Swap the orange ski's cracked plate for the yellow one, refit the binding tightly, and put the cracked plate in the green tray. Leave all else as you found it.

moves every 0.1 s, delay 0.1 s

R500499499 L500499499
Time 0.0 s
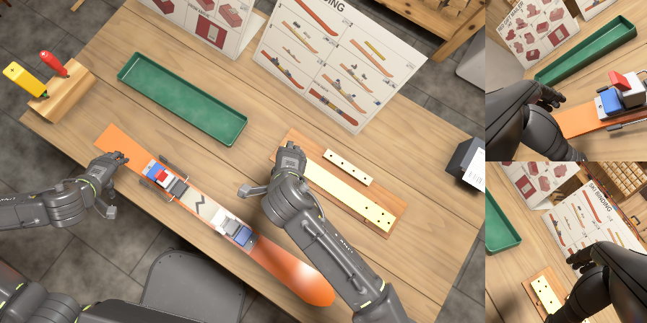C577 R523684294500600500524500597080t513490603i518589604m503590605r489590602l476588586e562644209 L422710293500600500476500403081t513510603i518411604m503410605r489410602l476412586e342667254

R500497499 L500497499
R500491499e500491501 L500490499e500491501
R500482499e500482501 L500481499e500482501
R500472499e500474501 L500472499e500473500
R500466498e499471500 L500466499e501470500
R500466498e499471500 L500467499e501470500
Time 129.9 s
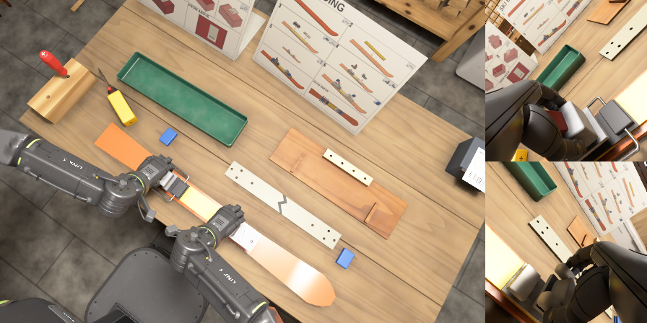C577 R491723265516598488557500582056t513506604i518574605m503574605r489567602l477569592e518649199 L448723296494600504441500419038t513485605i518434605m503434606r489441602l477440592e368657300

R500505499t503543488e495493505 L500505499e505493499
R499505499t503538490i500477497m500485497e495494505 L500506499e505493499
R499506499t502533493i500480498m500487498e496496505 L499505499e504495499
R499506499t501527496i500484499m500490499e497499504 L499505499e502499501
R500506499t500522498i500486500m501491499 L499505499500500500500e503500500
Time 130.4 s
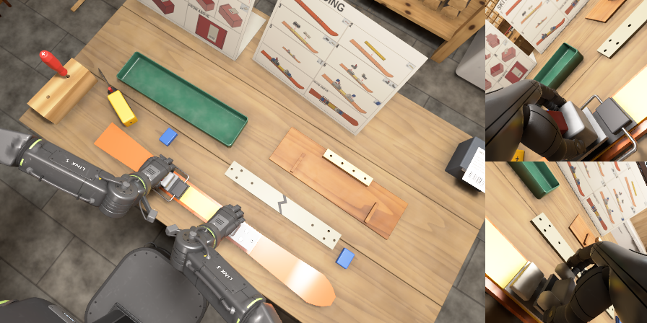C577 R491726265516598488557500582056t513506605i518574605m503575605r489567602l477569592e517647201 L448725296494600504441500419038t513485605i518434605m503434606r489441602l477440592e369655300

R500504499t500519498i500488500 L500505499
R499503499t500518499i500487500 L500504499
R499503499t501526496i499484499m500489498 L500503499
R499503499t503540490i499476497m500485497 L499502499
R500503499t504545487i499475496m500485497 L499502499
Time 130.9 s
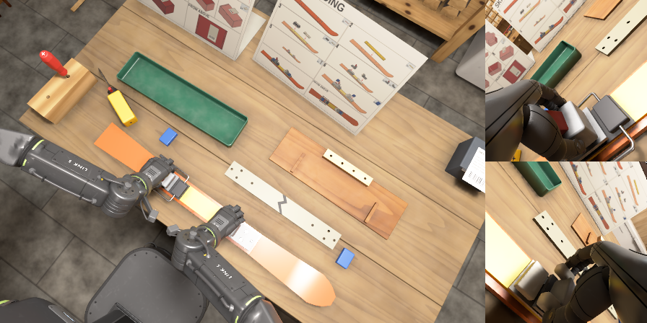C577 R491728265516598488557500582057t513505605i518574605m504574606r489567602l477569592e516648201 L448727296494600504441500419038t513485605i518434605m503434606r489441602l477440592e370655300

R500503499i499474496m500484497 L499502499
L500503499
R499501499t503542488i499475496m500484497
Rt502537492i500478498m500486498
R499500499t501531494i500482498m500488498
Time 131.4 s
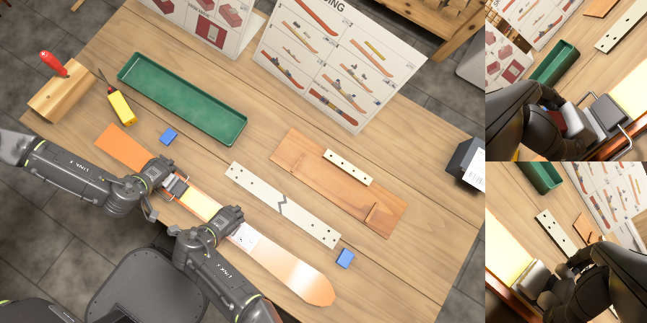C577 R491730265516598488557500582055t513506605i517574605m503574605r489567602l477569592e516649202 L448729296494600504441500419038t513485605i518434605m503434606r489441602l477440592e370656300

Rt501525496i500484499m501490498
Rt501522498i500486500m501491499
R500500499t501519498i500487500
Rt500515499i500489500m500493499 L499500499t501478495i499514498m501509498
R500501498t500506500i500497500m500498500 L499501499t500492499i500505500m500503500
Rt500501500i500501500m500501500r500501500 Lt500501500i500499500m500499500r500499500l500499500
R500499499t500499500i500502500m500502500r500502500l500502500 L499499499t500501500i500499500m500499500r500498500l500498500
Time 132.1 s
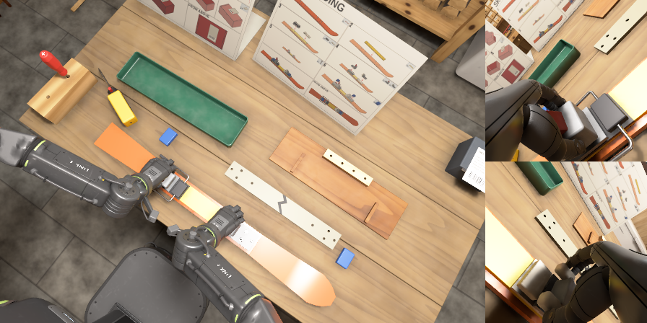C577 R491730265516598488557500582057t513505604i518575605m503575605r489567602l477569592e516649202 L448729296494600504441500419039t513485605i518434606m503434606r489441602l477440592e370656300

R500494499t500499500i500502500m500502500r500503500l500503500 L499493499t500502500i500498500m500498500r500497500l500497500
R500482499t500498500i500502500m500502500r500503500l500504500 L500476499t500502500i500498500m500498500r500497500l500497500
R502471497t500494499i500505500m500505500r500507500l501504500 L498459501t500506500i500495500m500495500r500493500l500493500
R512470490501500502500t500489499i500509500m500509500r500513500l500509498e508483476 L491455511502503502500t500511499i500490499m500490499r500487500l501489500
R524476482502500503500t500493500i500506500m500506500e516489462 L482462524505505504500t500514500i500486500m500486500r500484500l501486498
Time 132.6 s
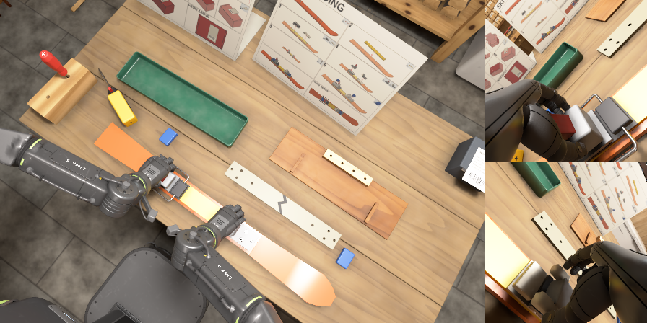C577 R492726265516598488557500582064t513502604i518579605m503579605r489571602l477573592e517647200 L448723296494600504441500419047t513489605i518430606m503430606r489437603l476435592e369653300

R535483475503500504500i500501500m500502500r500508500l499507497e520494451 L473479538507508507500i500490500m500490500r500485499l501489497e467489495
R539486472503500504500t500501501i500497500m500498500l500504498 L467494548509509509500i500496500m500496500l500492497e465497495
R540487471503500504500 L463503553510510510500i500501500e465503495
R540487471502500504500 L461507555511510510500r500499500e466507495
R540487471502500504500t500501500e514515441 L460507555511510510500
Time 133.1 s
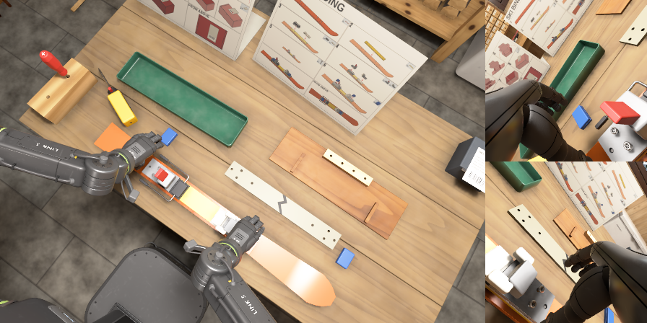C577 R504718256512599492557500582075t513495605i518583605m503583605r489583602l477581589e524644181 L438715311487598514433502426073t513503605i518418606m503418606r489418602l477419589e355649298

R540487471503501504500e512520441 L460508555511510510500e468516494
R540487471503501504500e508524442 L460508555511510510500e471518495
R541488471503501504500e504525444 L460509556511511510500e473521495
R541487471503500504500 L460509556511511511500e475520494
R541488471503500503500 L461512554511510510500e481517495
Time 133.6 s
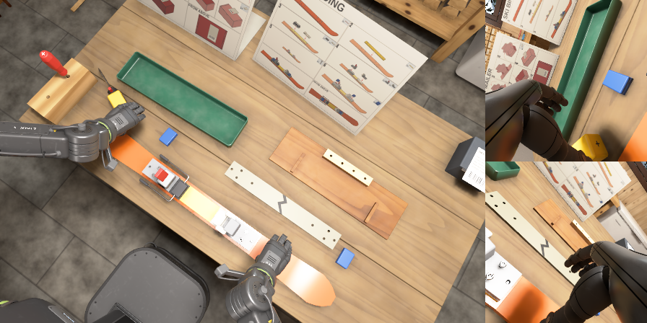C577 R522712243505600496558500582074t513496605i518583605m503583606r489583602l477581589e528653152 L420718337476591533422502438073t513503605i518418606m503418606r489418602l477418589e340656295

R541487471503501503500 L467521545509508508500
R538488472502501503500 L475530533507506506500
R527491480 L485527519
R515495488501500502500
hold
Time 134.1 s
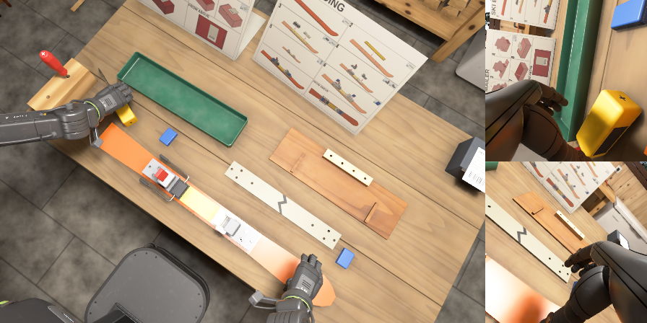C577 R536708233501600500558500581074t513496605i518583605m503583606r489583602l477581589e526659139 L409727353471585544416500446073t513503605i518418606m503418606r489418602l477418589e337661295

hold
hold
hold
L499510501t500496500i500504500m500504500r500506500l500504502
L498520502
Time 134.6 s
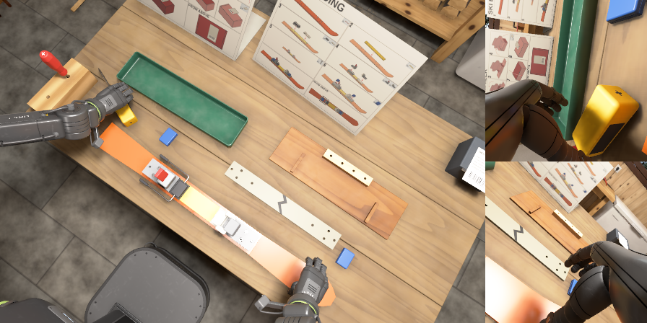C577 R537708232500600500558500581074t513496605i518583605m503583606r489583602l477581589e525659137 L409728353471585545416500446072t513503605i518418606m503418606r489418602l477418589e337662295

L498529503t500496500i500504500m500504500r500505500l500504502
L497531502t500496500i500504500m500505500r500503500l500503501
L497525502
L498518501t500495500i500502500m500501500
Lt500483499i500508500m500504499
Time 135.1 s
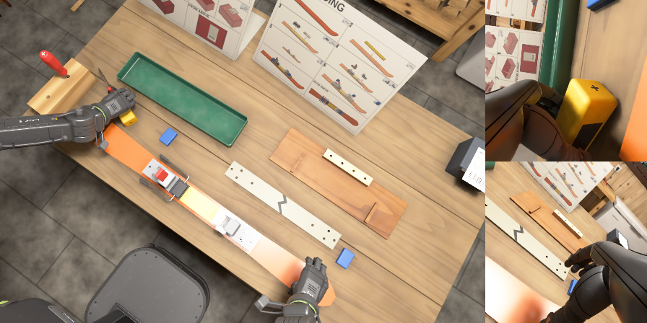C577 R537708233500600500558500581074t513496605i518583605m503583606r489583602l477581589e525659137 L408739355471585544416500446059t513497605i518425606m503425606r489425602l477424591e340666296

Lt500499500i499500500m500501500
Li500499500
Lt500508500
hold
hold
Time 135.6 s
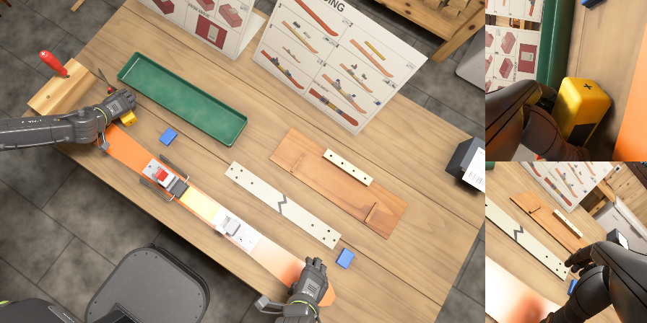C577 R537708232500600500558500581074t513496605i518583605m503583606r489583602l477581589e525659137 L408741355471585545416500446057t513495605i518426606m503426606r489425602l477423591e340667296

Lt500495500i500504500m500506500r500506500l500508501
Lt500489500i500509500m500511500r500512500l500513501
Lt500489500i500510500m500512500r500512500l500513500
Lt500490500i500511500m500506500r500510500l500505500
Lt500502500i500505500m500501500r500502500l500504500
L499500499t500495499i500504499m500504499l500504500
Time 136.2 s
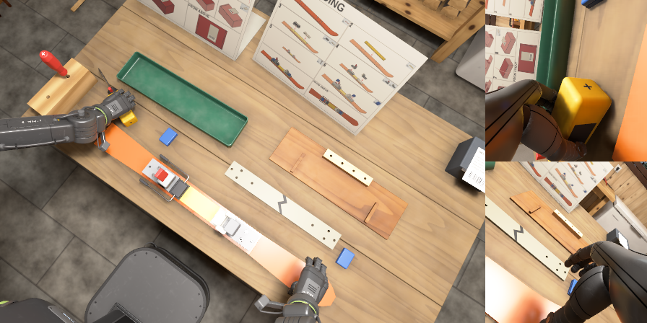C577 R537708232500600500558500581074t513496605i518583605m503583606r489583602l477581589e525659137 L408741355471585545416500446039t513488605i518436606m503436606r489436602l477437592e340667296

Lt501477494i500511497m500508497r500503499
Lt503462487i499519495m501512496r500505499
Lt504459484i499522494m501513496r501506499
Lt504459483i499524493m501515496
L500498499l500503500
L500496500t504461484i500523493r500506499
L499484500t504464487i500521494m500514496
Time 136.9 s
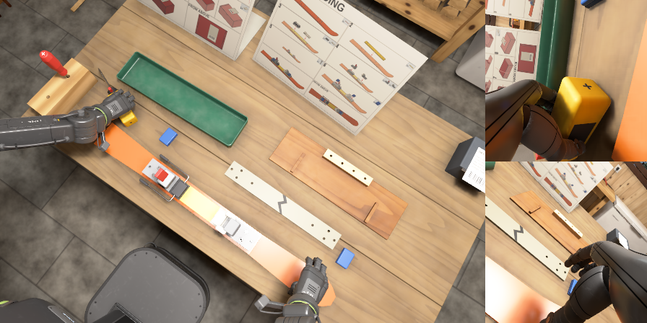C577 R537708233500600500558500581074t513496605i518583605m503583606r489583602l477581589e525659137 L408741355471585545416500446036t513485605i518437605m504437606r490437602l476442592e340667296

L499465500t503468489i499519495m500513496r500505499l501502500
R499499499 L500447499t500471491i499517496m500511497
L500436498t498476494i499514497m500509498r500503500
L500433498t497478495m500508498
L500433499t497479495i500513498
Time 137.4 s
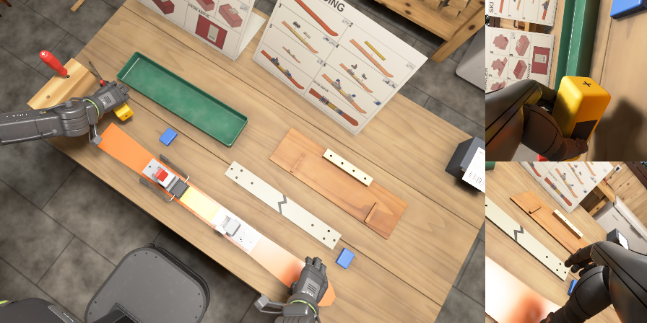C577 R537708233500600500558500581074t513496605i518583605m503583606r489583602l477581589e525659137 L408725355472585545416500446036t515486605i518437605m503437606r489438602l477444592e337663294

L500445498t497479495i500512498
L500464499t498478495
Lt499474494i499514497r501504499
L500493499t499472492i499515496m501509497
Lt499471491m501510497
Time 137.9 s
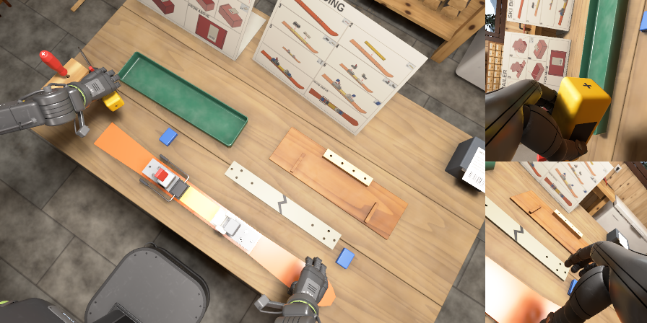C577 R537708233500600500558500581074t513496605i518583605m503583606r489583602l477581589e525659137 L408709355471585544416500446037t514487605i517437606m503438606r490438602l477444592e334658292

Lr500504499
Lt499469490i500516496
L505497497499500499500
L520493493496500497500
L544488485491501494500t499470491
L573482472484501489500t498471491i500515496
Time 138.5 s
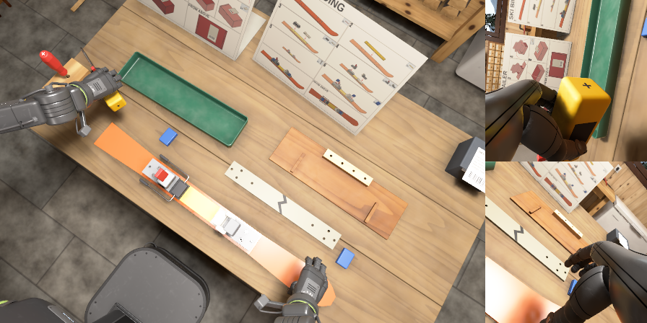C577 R537708233500600500558500581074t513496605i518583605m503583606r489583602l477581589e525659137 L411708354473586542416500446036t514486605i518438605m504438606r489438602l477444592e335657293

L603476454476500482500t498472492
L632470428463499473500t498473493i500514497m500509498
L658461391448497461500t499474493i499513497e590500513
L663454360437495453500e589516508
L645448347437496453500r500504499e578528502
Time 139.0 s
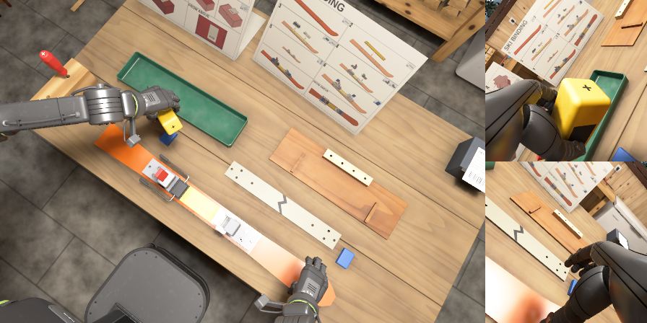C577 R537708233500600500558500581074t513496605i518583605m503583606r489583602l477581589e525659137 L467696320511599489418503443037t512487604i518438605m503438606r489437602l477443592e368654300

L613445352444498459500t500475494e565537498
L581445368455501466500e555534494
L556447387466503474500e548526491
L536456413476505481500
L520469443485504488500t502474493i500512497r501504499
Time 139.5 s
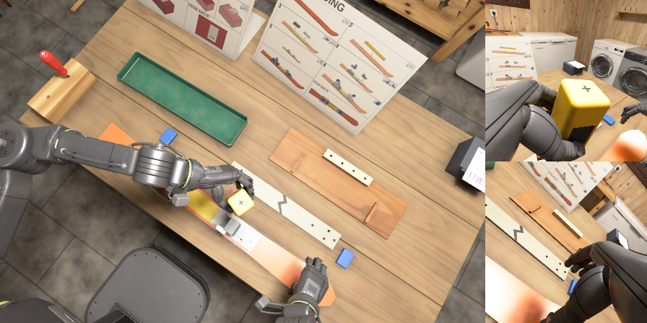C577 R537708232500600500558500581074t513496605i518583605m503583606r489583602l477581589e525659137 L502676270546564439419503441037t511487605i518438605m503438606r489437602l477443592e388664298

L508483471
Lt503472492i500513497m500509497
Lt503470492i500514497
Lm500510497
Lt503470491
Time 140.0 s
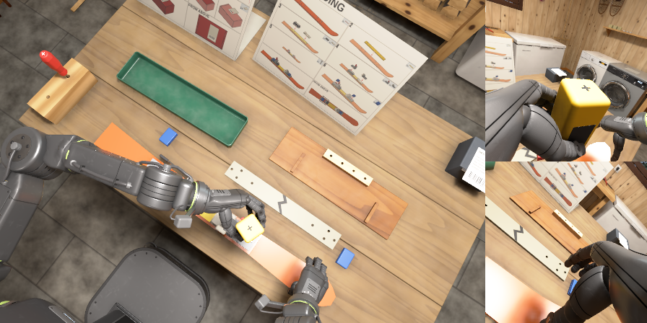C577 R537708233500600500558500581074t513496605i518583605m503583606r489583602l477581589e525659137 L506670259549554432418503443036t512487605i518438605m503438606r490437602l477444592e394666296

Lt503471492i499514497
hold
hold
L497499500
hold
Lt502472493i500514497m501509497
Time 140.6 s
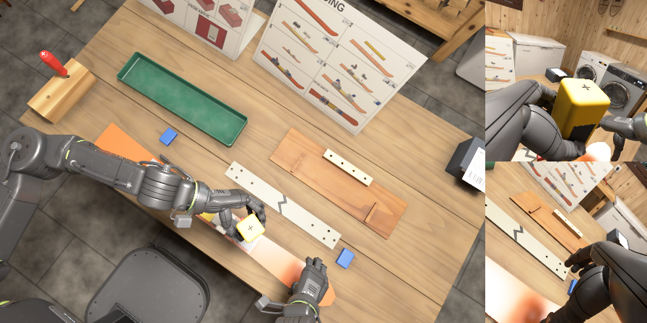C577 R537708232500600500558500581074t513496605i518583605m503583606r489583602l477581589e525659137 L506670259549554432418503443036t512487604i517438605m503438606r490437602l477444592e394666296

hold
hold
L498510499500500501500
L498523499
L498534499499500501500
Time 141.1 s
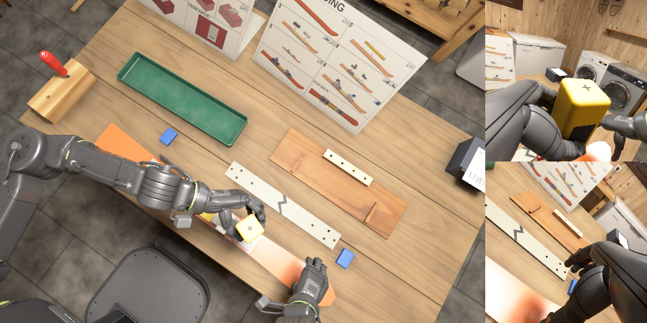C577 R537708232500600500558500581074t513496605i518583605m503583606r489583602l477581589e525659137 L506672259549555432418503443037t512487605i518438605m503438606r490437602l477444592e394666296

L498537499499499501500
L498538499499499502500
L498536499
L498526499
Lt503472493i499513497r500504499
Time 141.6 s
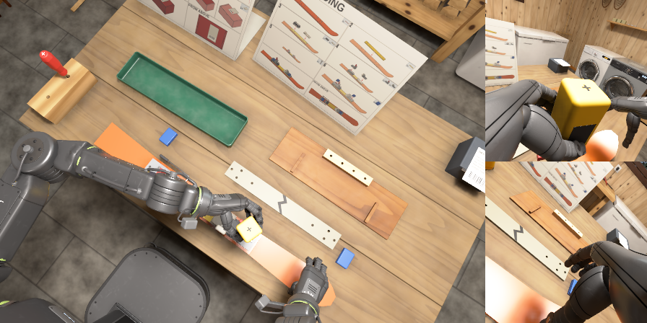C577 R537708232500600500558500581074t513496605i518583605m503583606r489583602l477581589e525659137 L506688259548555432418500443037t512487605i518438605m503438606r490437602l477444592e393676296

hold
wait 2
Li500514497
Ll500499500
Ll500499499
hold
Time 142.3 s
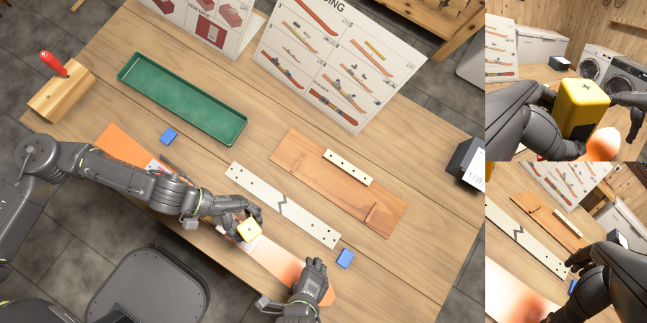C577 R537708232500600500558500581074t513496605i518583605m503583606r489583602l477581589e525659137 L506690259548555432418500443036t513487605i517438605m503438606r489438602l477443592e393677296

Ll499500499
Ll500500501
hold
hold
hold
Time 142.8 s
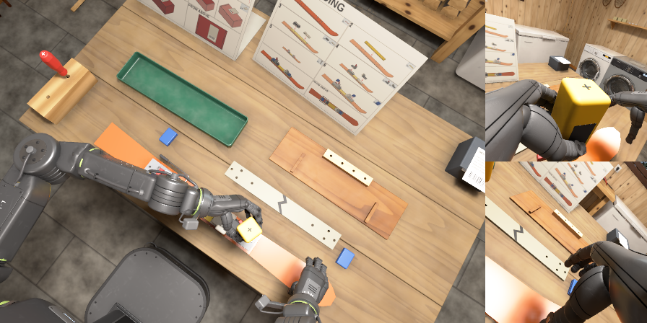C577 R537708232500600500558500581074t513496605i518583605m503583606r489583602l477581589e525659137 L506689259548555432418500443036t513487605i517438605m503438606r489438602l476443592e393677296

L498505500500500499500e500501500
L498510500
L498512500
L499510500500500499500
L499507500
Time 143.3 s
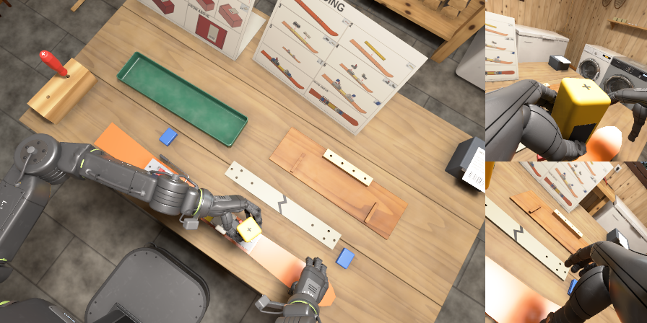C577 R537708232500600500558500581074t513496605i518583605m503583606r489583602l477581589e525659137 L506693259549555432418501443036t513487605i517438605m503438606r489438602l476443592e393679296

L499505500
L498504500
L498503500
hold
hold
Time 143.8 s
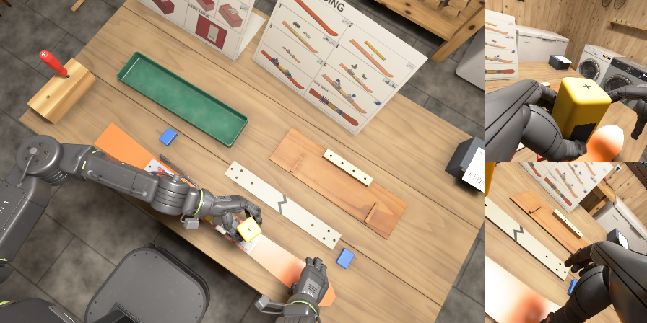C577 R537708232500600500558500581074t513496605i518583605m503583606r489583602l477581589e525659137 L506695259549554432418502443036t514487605i518438605m503438606r489438602l477443592e392680296

hold
L499504499
L498507499
L498509499
L498509499
L499509499
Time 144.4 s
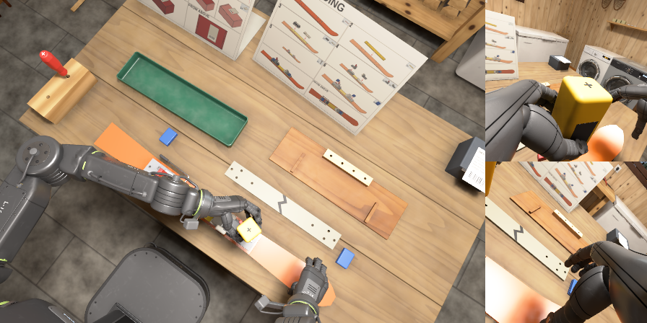C577 R537708232500600500558500581074t513496605i518583605m503583606r489583602l477581589e525659137 L505695259549554432418503443036t516487605i518438605m504438605r490438602l477443592e392681296

hold
hold
L499508500
hold
L499508499
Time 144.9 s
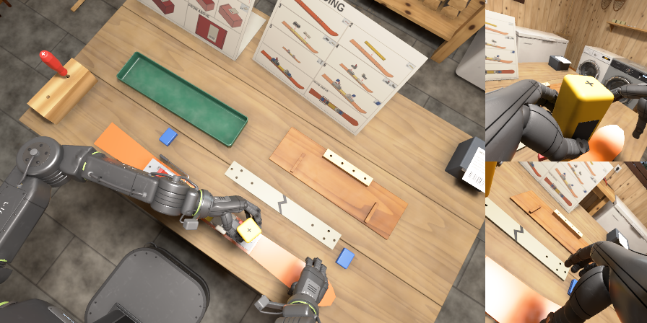C577 R537708232500600500558500581074t513496605i518583605m503583606r489583602l477581589e525659138 L506696259550554432418503443036t517486605i518438605m504438605r490438602l477443592e392681296

L499507499
hold
L499507499
hold
L499507499
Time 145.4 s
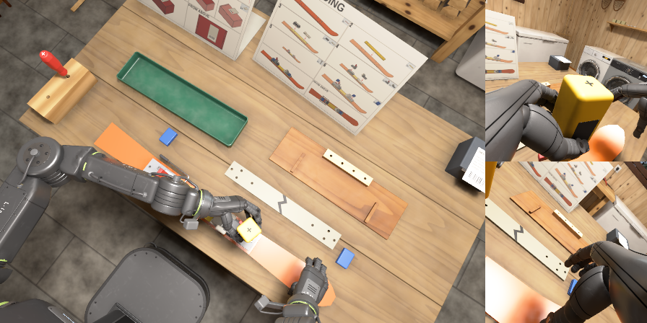C577 R537708232500600500558500581074t513496605i518583605m503583606r489583602l477581589e525659137 L506696259550554432418503443036t517486605i518438605m504438605r490438602l477443592e392681296

L499507499
L499507499
hold
L499507499
hold
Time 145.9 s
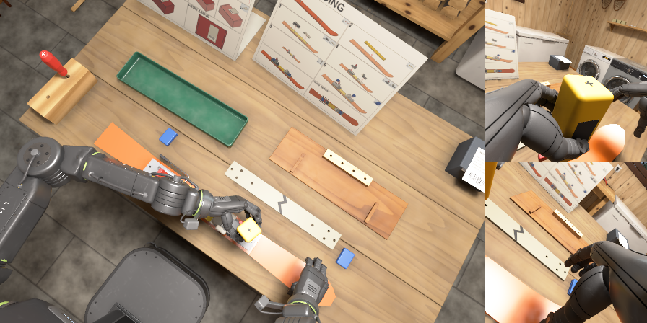C577 R537708232500600500558500581074t513496605i518583605m503583606r489583602l477581589e525659137 L506697259550554432418503442036t517486605i518437605m504438605r490438602l477443592e392682296

L498507499
hold
hold
hold
L499505499
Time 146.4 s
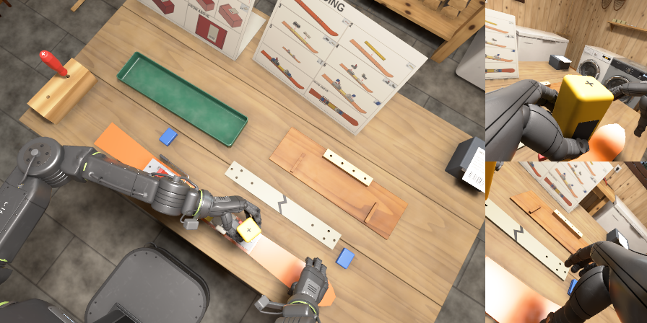C577 R537708232500600500558500581074t513496605i518583605m503583606r489583602l477581589e525659137 L505697259550554432418503442036t517486605i518438605m504438605r490438602l477443592e392682296

L499504499
hold
L499503499
hold
hold
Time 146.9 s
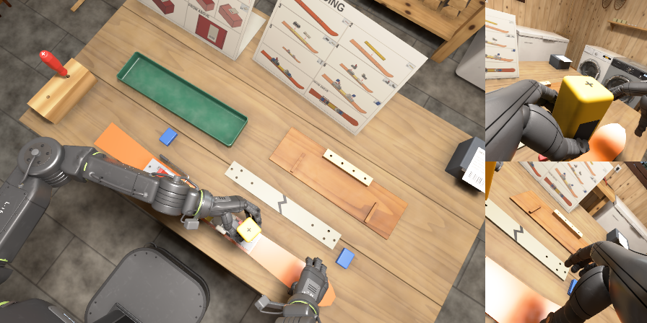C577 R537708232500600500558500581074t513496605i518583605m503583606r489583602l477581589e525659137 L506698259550554432418502442036t518487605i518437605m504438605r490439601l477443592e392682296

L498502498499501501500m500507499r500501500
Lt496472493
hold
Lt495472493
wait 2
L498500497499498501500
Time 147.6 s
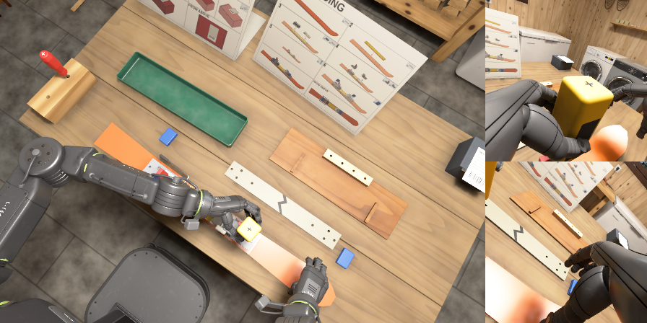C577 R537708232500600500558500581074t513496605i518583605m503583606r489583602l477581589e525659137 L506698260551554433419503441036t518487605i517437605m503439605r489440601l477443592e392683296

L497497497499493501500
L497497496499488501500
L497497496499485501500
L497497497500486500500
L497496498500488500500
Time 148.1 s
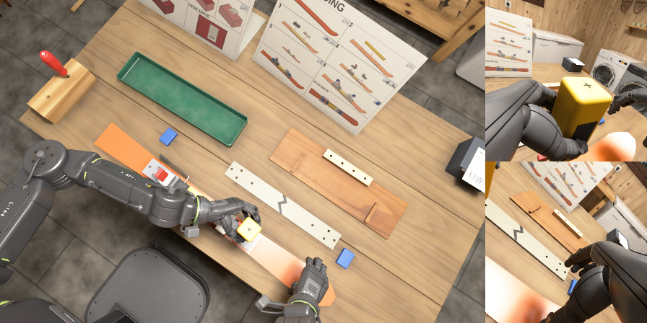C577 R537708232500600500558500581074t513496605i518583605m503583606r489583602l477581589e525660137 L506697259560554442430501429036t514486605i517437605m503438605r489438602l476443592e393687294

L497496499500490500500
L498495499500491500500e505502497
L498494499500491500500e505500498
L498492499500493499500
L498490499500495499500
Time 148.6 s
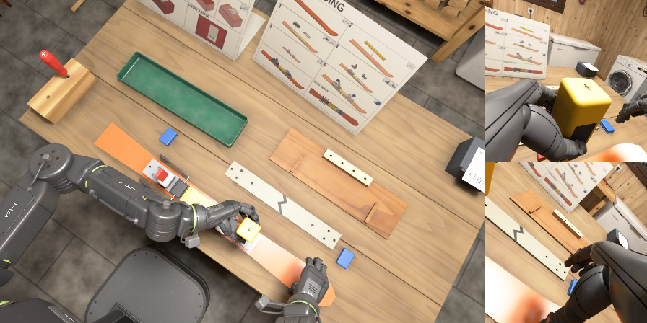C577 R537708232500600500558500581074t513496605i518583605m503583606r489583602l477581589e525659137 L506695259567555450440501420037t513486605i517437605m503437606r489438602l476443592e395689293

L498487500
L498485500500499500500
L498484500
L498487499
L498492499
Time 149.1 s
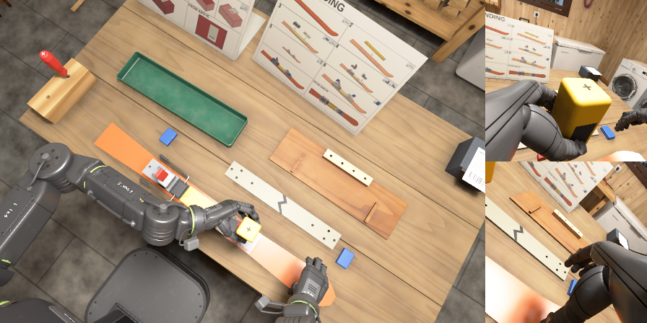C577 R537708232500600500558500581074t513496605i518583605m503583606r489583602l477581589e525659137 L506691259569554452442501419037t513486605i517437605m503437606r489438602l476443592e395687293

hold
hold
hold
L496499495500511501500
L493499490500522501500
L490499487499530502500e487479509
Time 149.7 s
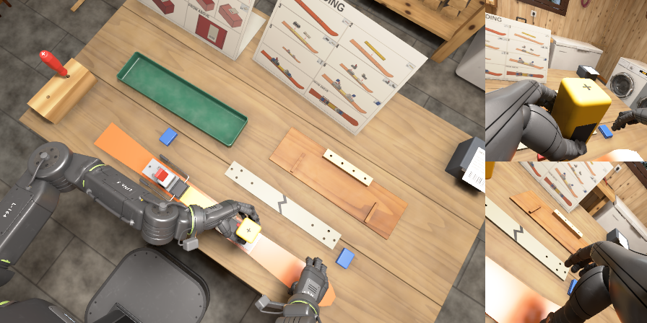C577 R537708232500600500558500581074t513496605i518583605m503583606r489583602l477581589e525659137 L505690258563555446434501424037t513486605i517437605m503437606r489437602l476442592e395685294

L489498487499531501500e490476508
L491496491499523500500e493479506
hold
hold
L498498500
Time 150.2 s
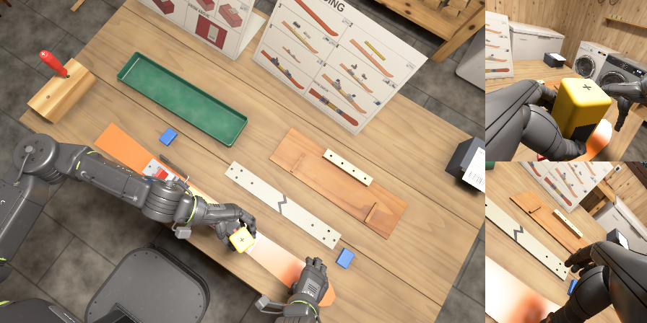C577 R537708232500600500558500581074t513496605i518583605m503583606r489583602l477581589e525659137 L502690254545555430416499446037t513486605i517437605m503437606r489437602l476442592e392678296

hold
hold
L499505500500500501500
L499510499
L499512499
L499509500
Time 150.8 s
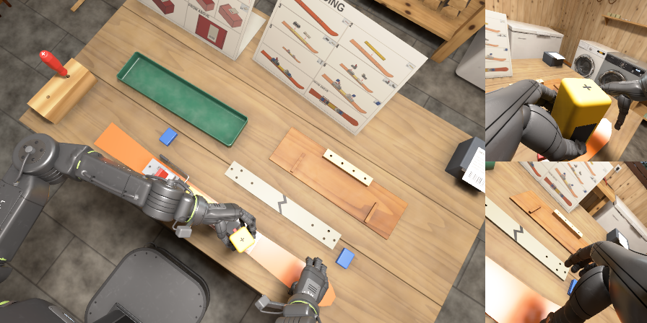C577 R537708232500600500558500581074t513496605i518583605m503583606r489583602l477581589e525659137 L502691254544555429416499446037t513486605i517437605m503437606r489437602l476442592e392679296

L499506500
L498505500
L498504499
L498504499
Ll501501499
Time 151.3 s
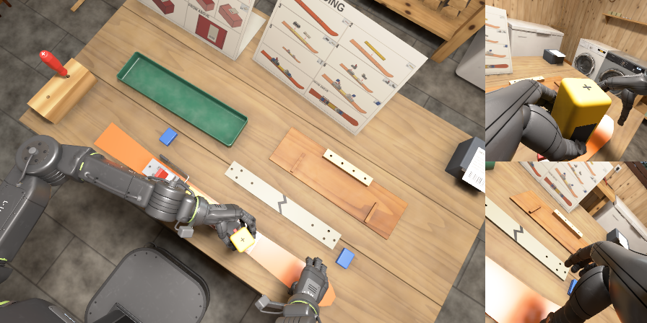C577 R537708232500600500558500581074t513496605i518583605m503583606r489583602l477581589e525659137 L502695254544555429416499446037t513486605i517437605m503437606r489437602l476442592e392681296

Ll501502499
Ll501503498
Ll501503499
hold
Ll500501501
